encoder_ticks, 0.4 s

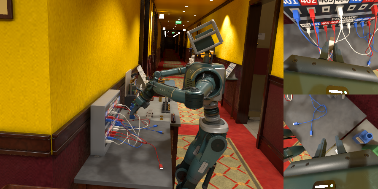R joints 98 89 -108 110 112 -55 -49, 417 -347 192, 29 49 -82, 87 -50 0, 29. L joints 69 75 -71 127 64 -62 35, 462 257 228, 55 -21 -81, -36 -93 0, 15. Torso joints 442. Base. Camera 283 1740 645, 9 -98 -20, -99 -10 4
3163,3061,817,3301,3327,1425,1490,29,2828,2897,1242,3496,2781,1346,2452,15,442,0,0,2048

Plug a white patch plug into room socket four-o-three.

3163,3062,817,3301,3327,1425,1490,29,2826,2719,1236,3382,2613,1200,2718,0,442,0,0,2048
